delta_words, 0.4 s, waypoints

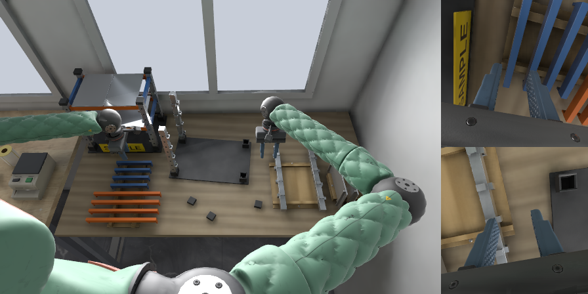R 164 969 666, -1 95 -32, -100 -1 2, 41. L -434 996 704, 0 100 0, -1 0 -100, 32. Base. Camera 1107, -2 81 59, 100 3 0

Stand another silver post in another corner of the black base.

R right 55 down 36 near 8 tipaway 0 L right 0 B500500500
